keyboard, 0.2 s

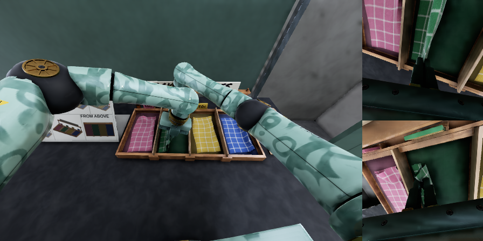R -49 426 466, -30 95 2, 95 30 -2, 7. L -50 429 301, -31 95 1, 95 31 -5, 2. Base. Head -8 47. Camera 1314, 0 73 68, 100 0 0

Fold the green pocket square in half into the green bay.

R> d9 f7 l1 x3 L> d8 f7 s1 x2
